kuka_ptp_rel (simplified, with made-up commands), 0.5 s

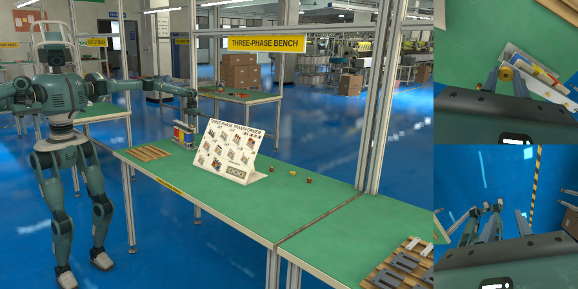R joints 78 73 -56 131 -77 110 -121, 319 -289 1124, 0 0 -100, 0 -100 0, 39. L joints 92 77 -106 52 -80 79 65, 397 671 970, 0 0 -100, -100 -2 0, 31. Torso joints 463. Base. Camera 1876 -848 1506, -61 73 -30, 77 64 0

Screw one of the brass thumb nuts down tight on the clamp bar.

R: PTP_REL {A1 -0.61, A2 0.10, A3 0.11, A4 0.17, A5 -0.40, A6 -0.28, A7 -0.09}
L: PTP_REL {A1 -1.17, A2 -0.03, A3 1.25, A4 -0.20, A5 -0.31, A6 -0.09, A7 -59.58}
L: GRIP(0.0)
SET_torso({t1 2.5})
